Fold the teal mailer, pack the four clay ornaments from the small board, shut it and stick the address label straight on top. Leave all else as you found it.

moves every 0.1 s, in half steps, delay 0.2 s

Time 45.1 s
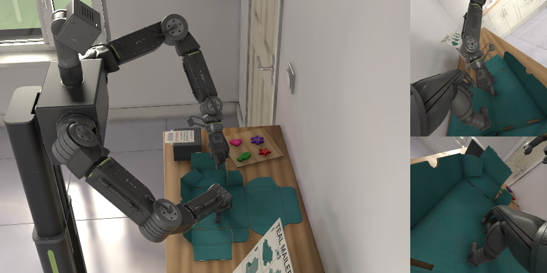C537 R509854598500600499515501599028t512512590i513567590m505537561r492534554l482533549e469780521 L506817624499600494474506596030t513490591i513431591m505464563r492466555l482467550e472720688

Lt500502503i500498504m500500503r500500501
Lt502507509i501491511m499499517r500502510l501501503
Lt500514513i502484513m498481536r499494532l501500521
Lt499518510i503486509m498454538r496464545l498480539
Lt500513504i504490502m499454525r498444535l493451534
Lt499507500m500467508r499456517l493446515
Lt500503499m500483500r501478502l497466499
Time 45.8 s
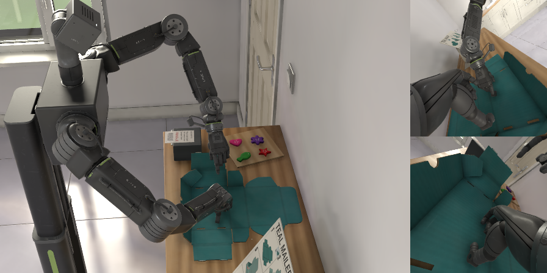C537 R509854598500600499515501599028t512512590i513567590m505537561r492534554l482533549e469780521 L506817624499600494474506596069t513506604i515413605m503436603r490450596l482461581e472720688

Lr501489499l500485494
Ll500494497
hold
hold
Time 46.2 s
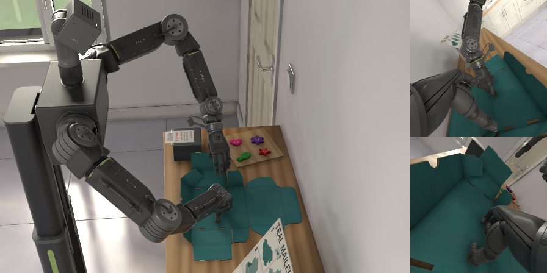C537 R509854598500600499515501599028t512512590i513567590m505537561r492534554l482533549e469780521 L506817624499600494474506596081t513510603i517413605m503411605r490413603l477415587e472720688

hold
hold
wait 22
R496490499 L510538493506502498500t500491502i500504501m500504500r500504499l500503502
R490458495504502501500 L517576487512504499500t500485502i500510501m500510500r500510499l500507504
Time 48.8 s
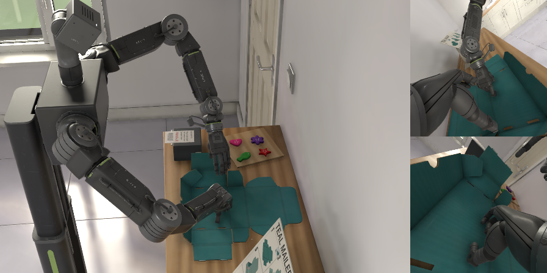C537 R509854598500600499515501599028t512512590i513567590m505537561r492534554l482533549e469780521 L506817624499600494474506596081t513510603i517412605m503411605r490410603l476412586e472720688

R474434482506514498500 L517610487t499491501i500511500m500512500r500511500l501509504
R453426466507526496500t501499500m500500502r500500501l500500501 L505620490508502498500t499495500m500512500r500512500l501510504
R433442455509536495500t500499500 L494622495t500497500i500500499m500505500r500505500l500503501
R425458451511540495500m500500501 L491618498t500499500i500499500m500501500r500504500l500503501
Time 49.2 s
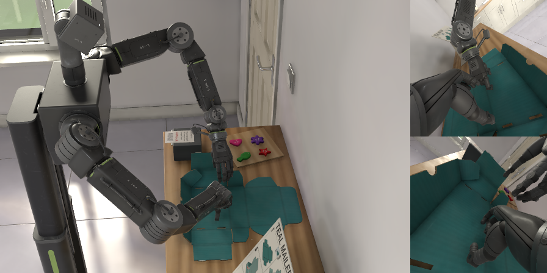C537 R507847597501600500520499598029t512511590i513568591m505537561r492534554l482533549e466777512 L510831623498600499476501597064t513499605i517424606m503421605r490420602l477420590e477732681

R421470448511540495500 L494598502t500490500i500505500m500501500
R420474446511540495500 L497574503t500499500i500502500m500502500l500502501
R419474444511540495500 L499542502t500494500i500503500m500503500
R424476445511542495500 L497528503t500501500i500499500m500501501
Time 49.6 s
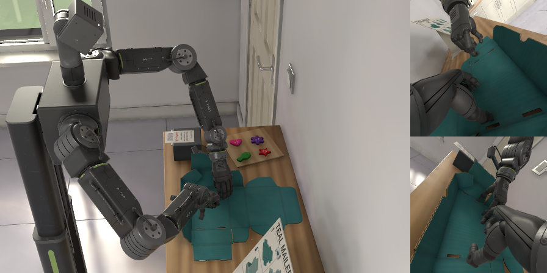C537 R495840588505600506542493591029t513510591i513568591m505537562r492534555l482533550e452777497 L509850622499600500476500597056t513494605i517426605m503425605r490425602l477424591e477748679

R441488455511542495500
R460502464509542495500 Li500498500
R478516473509540495500
R489530476509540493500 Lt500499500
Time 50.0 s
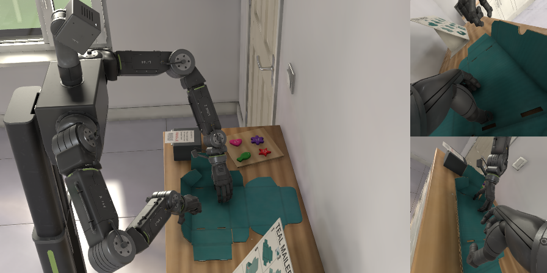C537 R482836579510599511562485577029t512510591i513568591m505537562r492534555l482533550e435778489 L509850621500600500476500597056t512496604i517428605m503427605r490425602l477424591e477749679

R504554484507530494500e458534512 Li500496500
R518570491503520497500
R534548494502512499500 Lt500498501
R542512494500510500500 Li500495501m500500502
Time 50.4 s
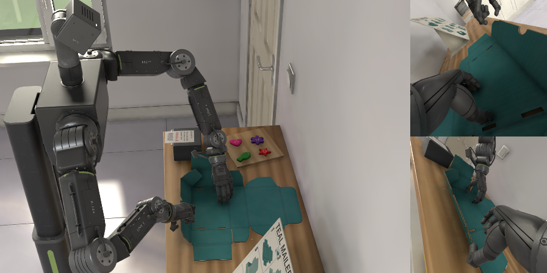C537 R481842575516598513577480561029t512510591i513568591m505537562r492534555l482533550e427783490 L509850621500600499476501597056t512496604i517428605m503427605r490425602l477424591e477749679

R546482499500510500500
R543474506500510500500
R542472517500510500500 Li500494500
R539476526500510500500
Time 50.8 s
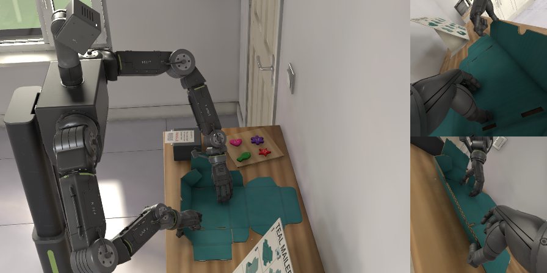C537 R487845574517598512580479556030t513510591i513568591m505537562r492534555l482533550e430785492 L509850621500600499476501597056t513495605i518428606m503426605r490425602l477424591e477749679

R535478534500510500500
R527484542500510500500t501500500 Li501493499
R520488546498510501500
R510494549498510501500 Lt500498500
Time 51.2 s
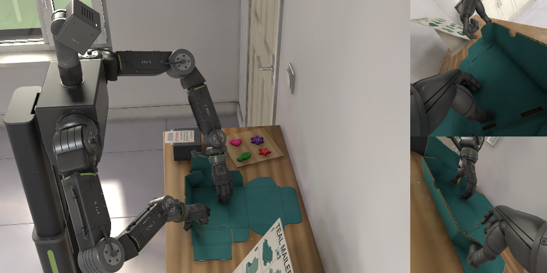C537 R493841578517598511584479551030t512510591i513568591m505537562r492534555l482533550e433788497 L509850621500600499476501597056t513495605i518428606m503426605r490425602l477424591e477749679

R502502549497510505500 Lt500498500i500499500m500499501
R492510550495510510500 Lt500493500i499505501m500500501
R485518548492508515500 Lt500487500i499509501m500502501
R481516541488504518500 Lt501485500i499510501
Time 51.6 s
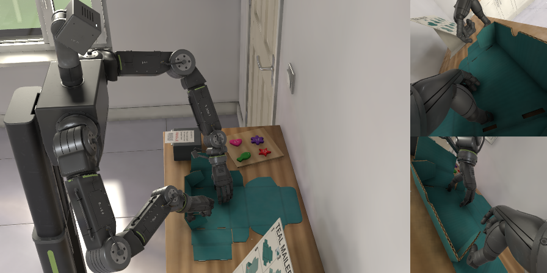C537 R495840585517598510586480546030t512510591i513568591m505537562r492534555l482533550e435793502 L509850621500600500476500597060t513497604i518422605m504428604r490425602l477424591e477748678

R492486523492498515500
R510456505494492508500e536482496 Lt501486500
R540458486496480499500t502500500e543462477 Lt501487500
R564486475494470495500
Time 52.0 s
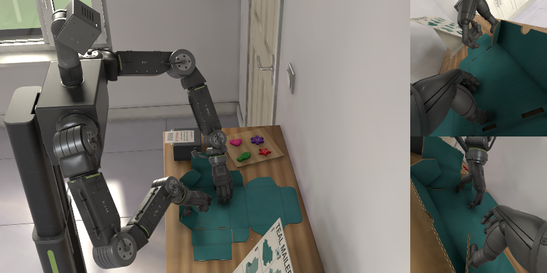C537 R492840592508600504589491545030t513510591i513568591m505537562r492534555l482533550e439796509 L509850621500600500476500597059t513496604i518422605m503427604r490425602l477424591e477748678

R575510466496462493500
R576522461496460493500
R575526456496458493500 Lt500488500i499509500
R572528454496458493500t499501500
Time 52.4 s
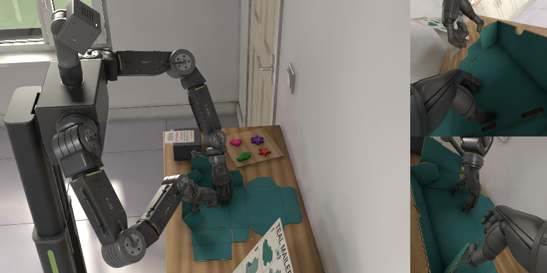C537 R502837587510599502579491561030t514510591i513568591m505537562r492534555l482533550e447788504 L509850621500600500476500597059t513496604i518422605m503427604r490425602l477424591e477748679

R570528453496458493500t499500500
R567530452496460493500t499500500 Lt500489500
R569530451496460493500 Lt500490500i500507500m500502500
R567530452495462491500 Lt500491500i500506500
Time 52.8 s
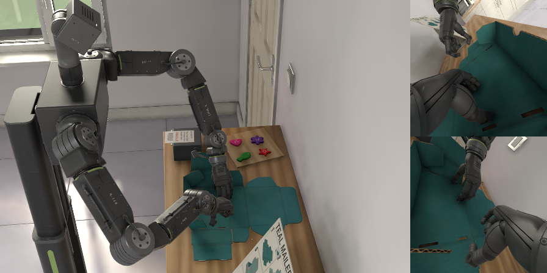C537 R514842579513599503560490579030t513510591i513568591m505537562r492534555l482533550e455779502 L509850621500600500476500597059t513496604i518423605m503427604r490425602l477424591e477748679

R559536460496468493500 Lt500492501m500501501
R544542473498478494500 Lt500493500i500505501
R525534486499486496500 Lt500494500m500500501
Lt500495500i500504501
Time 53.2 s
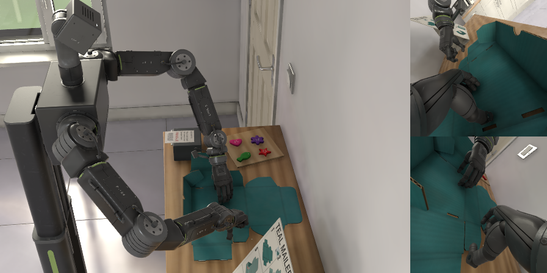C537 R525848571517598504541490591030t513510591i513568591m505537562r492534555l482533550e462774504 L509850621500600500476500597059t513497604i518423605m504427604r490425602l477424591e477748678

Lt500496500
Li500504500
Lt500497501
Li500503500
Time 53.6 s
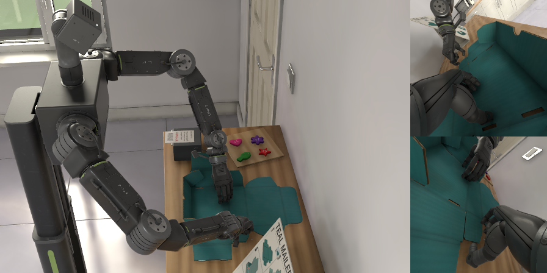C537 R527851570518598504537489592030t513510591i513568591m505537562r492534555l482533550e462775506 L510850621500600500476500597059t513496604i518423605m504427604r490425602l477424591e477749679

hold
R503502503
R506504505 Lt500497500m500499501
hold
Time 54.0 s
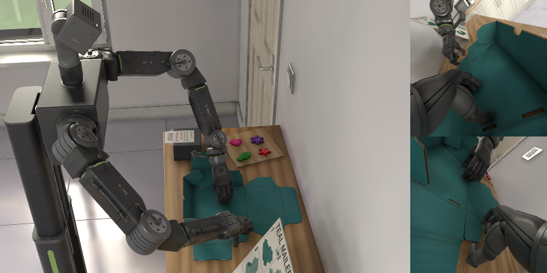C537 R527851570518598504537489592030t513510591i513568591m505537562r492534555l482533550e462775506 L510850621500600500476500597059t513497604i518424605m504427604r490425602l477424591e477748678

hold
hold
R499510502
R500520506498500501500
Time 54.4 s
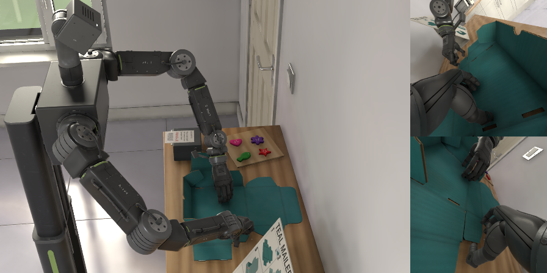C537 R528852570518598504537489592030t513510591i513568591m505537562r492534555l482533550e463776506 L510850621500600500476500597059t513497604i518423605m504427604r490425602l477424591e477748678

R499518511 L496526507
R499510513
R500506515
R501506516502500499500
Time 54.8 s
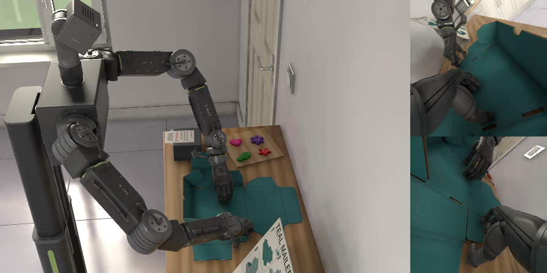C537 R527854571518598503537490592030t513510591i513568591m505537562r492534555l482533550e463777508 L510850621500600500476500597059t513496604i518423605m504427604r490425602l477424591e477748678

R499498513513500496500
R498490507526500490500
R499482502535500486500
R498474501541502482500t502501500
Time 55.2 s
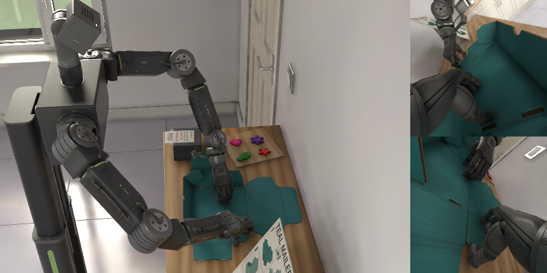C537 R527853572519598507537486592030t511509591i513568591m505537562r492534555l482533550e461778507 L510850621500600500476500597059t513497604i518423605m504427604r490425602l477424591e477748678

R500468500537502485500t503501499
R499466504532502487500t503502499
R501464512
R500464521509500495500e499492488
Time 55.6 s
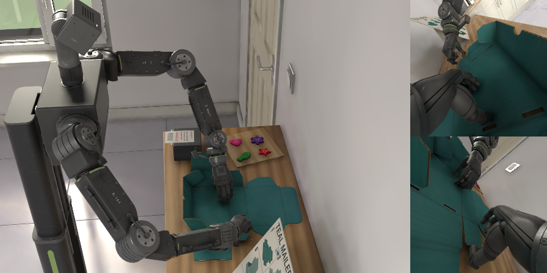C537 R527849573527592528535463586031t512509591i513568591m505537562r492534555l482533550e451786506 L510850621500600500476500597059t513497604i518423605m504427604r490425602l477424591e477748679

R501468531502500499500t503502499
R500472537498500501500
R501478546493500504500
R501486554489500505500
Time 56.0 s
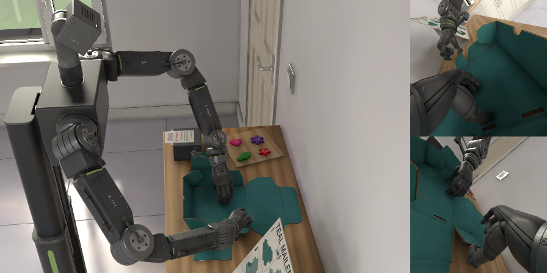C537 R527842575530590533534458584030t513510591i513568591m505537562r492534555l482533550e452784503 L510850621500600500476500597059t513497604i518423605m504427604r490425602l477424591e477749679

R502494564487500506500
R502500566485500506500
R499504563483500507500
R499510561483500507500
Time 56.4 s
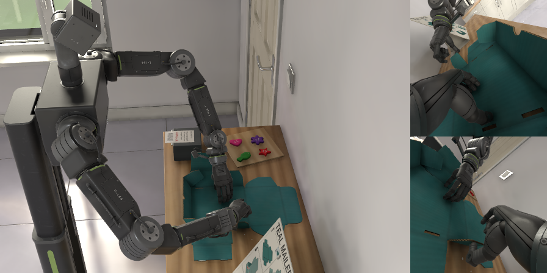C537 R527840584527592527535465587029t515511590i513568591m505537562r492534555l482533550e462776506 L510850621500600500476500597059t513496604i518423605m504427604r490425602l477424591e477748679

R500524558483500507500t499499500
R496528551483500507500
R477508528487500506500t499499500
R457480496491498507500t499499500
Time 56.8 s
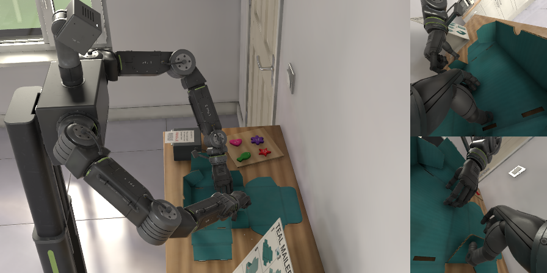C537 R527843594524596517536475590029t514511590i513568591m505537562r492534555l482533550e470773514 L510850621500600500476500597059t513496604i518423605m504427604r490425602l477424591e477748679

R446474451494492508500
R449486417495486512500
R456504396496484516500
R460512389496484516500
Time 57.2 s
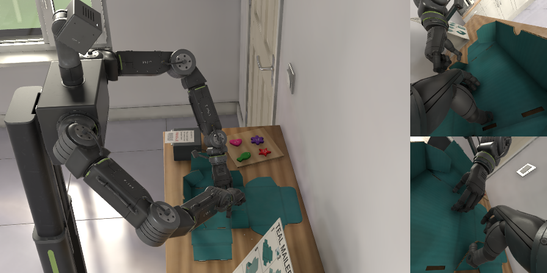C537 R519841591519597512534482592030t513510591i513568591m505537562r492534555l482533550e467770507 L510850621500600500476500597059t513496604i518423605m504427604r490425602l477424591e477748678

R464516388498486515500
R463520386498486513500
R465522385498486513500
R468528390497488511500
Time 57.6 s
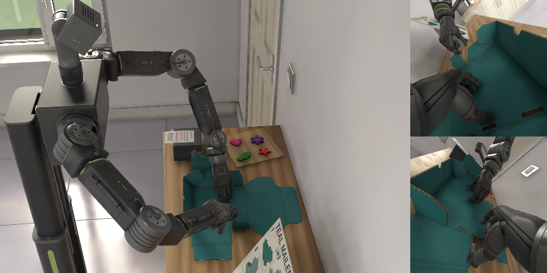C537 R513842574511599511528486595030t513510591i513568591m505537562r492534555l482533550e462766498 L510850621500600500476500597059t513496604i518423605m504427604r490425602l477424591e477748679

R476538415496490509500
R485546446498494507500
R493536475
hold
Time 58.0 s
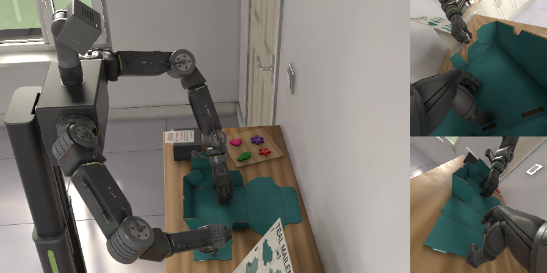C537 R506848554503599510521489597030t513510591i513568591m505537562r492534555l482533550e452768491 L510850621500600500476500597059t513496604i518423605m504427604r490425602l477424591e477748679

hold
hold
hold
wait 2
R503500503
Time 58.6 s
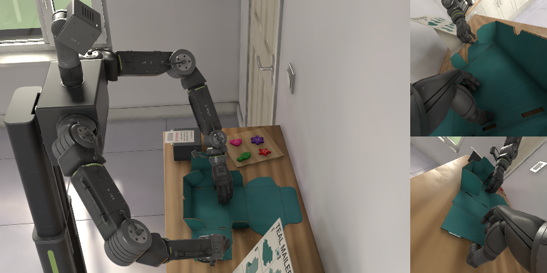C537 R506852552502599510521490597030t513510591i513568591m505537562r492534555l482533550e451769492 L510850621500600500476500597059t513496604i518423605m504427604r490425602l477424591e477748679

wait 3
R502512506
R500520508
R501520512
R500510515
